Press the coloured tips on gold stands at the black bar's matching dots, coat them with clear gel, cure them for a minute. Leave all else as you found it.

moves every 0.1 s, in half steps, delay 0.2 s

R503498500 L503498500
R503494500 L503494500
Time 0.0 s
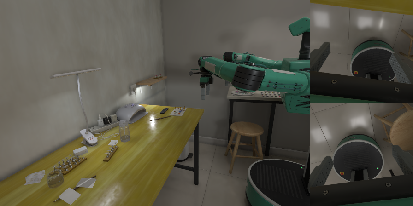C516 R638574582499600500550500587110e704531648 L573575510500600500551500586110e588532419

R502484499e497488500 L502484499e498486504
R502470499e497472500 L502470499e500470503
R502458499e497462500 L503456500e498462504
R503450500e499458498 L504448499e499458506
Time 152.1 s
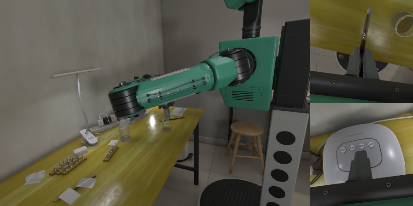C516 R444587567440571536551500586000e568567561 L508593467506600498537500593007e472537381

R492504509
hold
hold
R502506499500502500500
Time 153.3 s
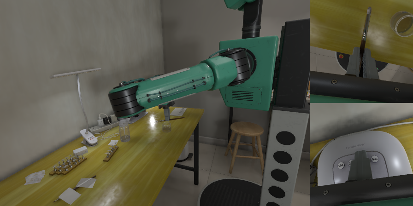C516 R436594571440571537552500585000e563563556 L508593467506600498537500593007e472537381

hold
R504506502
hold
R504504502
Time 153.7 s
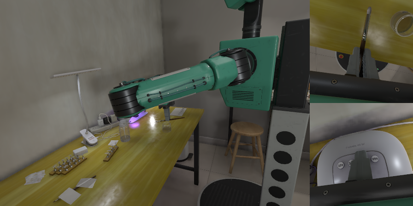C516 R436594571439570537552500585000e563564556 L508593467506600498537500593007e472537381

R504496502
R506488501
R515476496500498500500
R528468491500494500540
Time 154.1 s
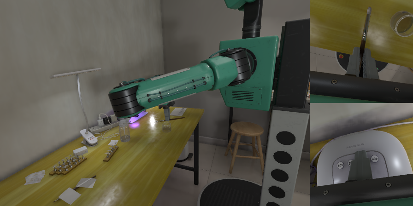C516 R436594571439570537552500585000e563563556 L508593467506600498537500593007e472537381

R549470488498490501540
R564474489498484501540 L504498502
R575486504499478498526 L501500512498498501500
R580494520499472498500 L500504523500494503500
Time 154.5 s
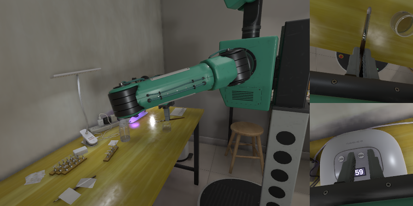C516 R442589569438570534548500588033e568566561 L508593467506600498537500593007e472537381

R581500534500466500500e589516568 L495510546499486506500
R585504544500464500500e596506571 L492516569500482507500e490510573
R586504548498462501500 L486520585500478510500
R588504547498462501500 L487522592500474510500
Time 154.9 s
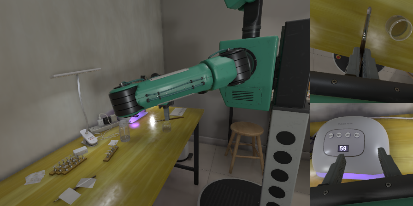C516 R461587574432571519526500597059e591572579 L507594474504600498530501595007e470539392

R588504547500462500500 L488524594502474509500
R586504545499462498500 L487522592503476510500
R588504547499462498500 L485522594501474512500
R588504547500464500500 L487522592501474512500e514510592
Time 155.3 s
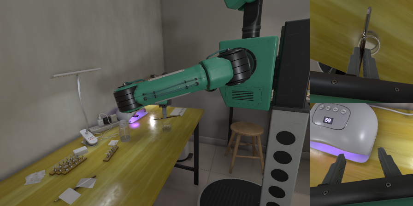C516 R480589584429571498497500600059e613570590 L504600495498600497512503599007e470543413

R585502546498464501500 L487522592503474510500e518508591
R582504543498464501500 L486522591503474510500
R572502536500470500500 L484522592501474512500
R554502525500478500500 L484522592500476510500
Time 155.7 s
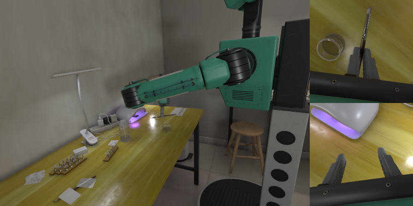C516 R499590595433571478470501595059e629567596 L501605516491600496491503600007e474546433

R530500513500486500500 L486524591502476509500
L487524582503476510500
L488528564502482509500
L491532542502488506500e529508546
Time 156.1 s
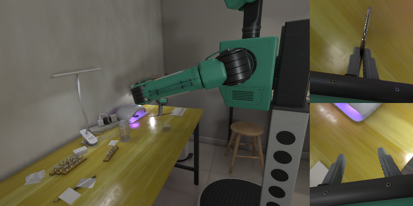C516 R509591600436570469456500590059e634566597 L497611537485599494472502596007e482548452

L496534521
L498530504
L499524498
L500516497
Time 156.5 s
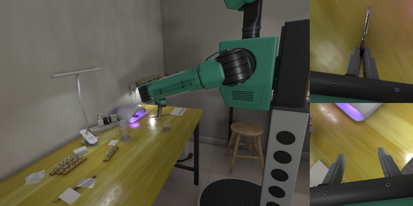C516 R509591600436570469456500590059e634566597 L496618545482598493465500594007e487551458

L500510497
L500504497500500500515
hold
hold
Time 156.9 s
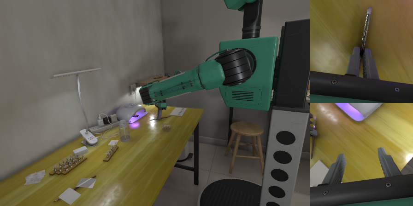C516 R509591600436570469456500590059e634566597 L496621545482598493465500594007e487552458

hold
hold
hold
hold
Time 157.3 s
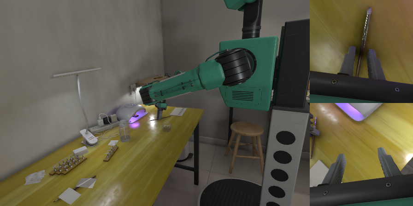C516 R508591600436570469456500590059e634566597 L496622545482598493465500594022e487552458

hold
R499498496 L500496497
R498498494
hold
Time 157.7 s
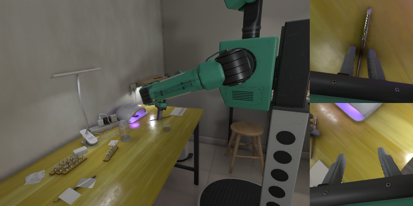C516 R508591600436570469456500590059e634566597 L496622545482598493465500594022e487552458

hold
hold
L500490497
L499480496
